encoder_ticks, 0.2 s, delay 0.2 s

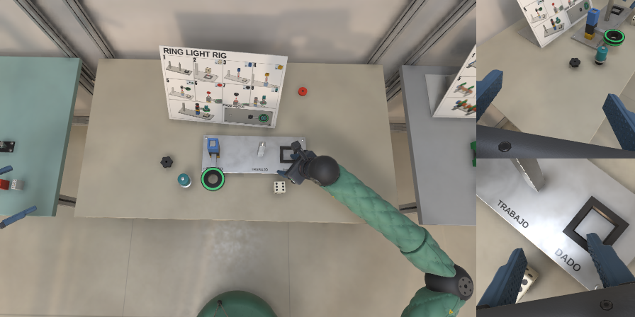R joints 80 46 -72 104 -97 75 4, 837 -142 84, 28 36 -89, 79 -61 0, 66. L joints 32 70 11 102 110 -83 138, 680 595 340, 58 -65 -50, -81 -53 -24, 110. Torso joints 532. Base. Camera 587 29 1106, 25 0 -97, 4 -100 1
2957,2569,1232,3229,946,2902,2096,66,2408,2843,2177,3204,3299,1104,3614,110,532,0,0,2048

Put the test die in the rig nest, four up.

2979,2547,1222,3199,1026,2994,1905,66,2408,2843,2178,3204,3299,1104,3614,110,532,0,0,2048
